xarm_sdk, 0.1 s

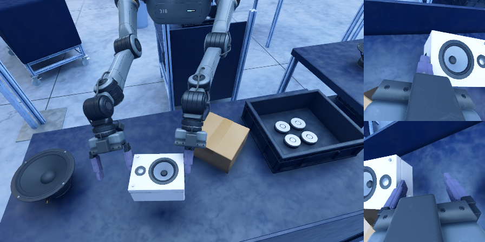R 837 -188 212, 63 20 -75, 12 -98 -16, 91. L 828 37 219, 69 -11 -71, -7 -99 9, 0. Base. Camera 1151 37 788, -68 -2 -73, -1 100 -2
right.set_servo_cartesian([837.0, -188.2, 211.6, -168.3, -39.7, -0.6])
right.set_gripper_position(821)
left.set_servo_cartesian([828.2, 37.5, 219.2, 173.0, -44.1, 0.9])
left.set_gripper_position(0)
base.move(0.0, 0.0, 0.0)

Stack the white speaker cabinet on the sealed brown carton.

right.set_servo_cartesian([837.7, -174.7, 227.5, -166.9, -40.1, 0.1])
right.set_gripper_position(850)
left.set_servo_cartesian([828.3, 24.3, 236.1, 172.2, -44.7, 0.2])
base.move(-0.2, 0.0, 0.0)
